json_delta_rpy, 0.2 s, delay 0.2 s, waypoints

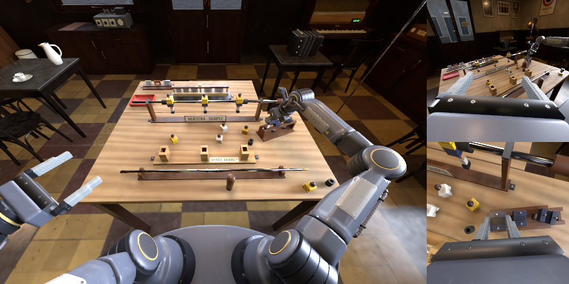R 663 -305 126, 43 18 -88, 37 -93 -1, 33. L 248 338 332, 85 -52 -12, -53 -84 -14, 110. Base. Head 0 50. Camera 49 -1 675, 64 0 -77, 0 -100 0

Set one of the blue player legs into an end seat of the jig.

{"right": {"position": {"x": -0.2, "y": 0.4, "z": 6.7}, "grip": 0.21}, "left": {"position": {"x": 0.2, "y": 0.1, "z": -0.1}, "rotation": {"roll": 0.0, "pitch": -0.1, "yaw": 0.0}}, "base": {"forward": 0.1, "left": 0.4, "turn_left": 0.0}}
